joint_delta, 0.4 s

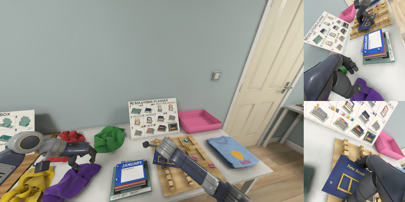R joints 37 47 -69 104 12 -101 64, 516 -180 59, 0 0 -100, 89 -45 0, 96, tips 15 -12 123, 21 106 124, 4 106 124, -12 107 121, -28 102 104. L joints 59 71 -66 94 90 -82 -31, 491 219 154, 0 0 -100, -50 87 0, 34, tips 15 -22 124, 24 -71 126, 6 -71 125, -10 -40 66, -21 -39 60. Torso joints 479. Base. Head -12 24. Camera 124 -19 615, 89 -19 -41, -21 -98 0

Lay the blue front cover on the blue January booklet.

R498514503504513489503493t500508502i500495502m500499500r500496501l500501500 L500499500500500500500499t500500500i500500500m500500500r500500500l500500500 E500500
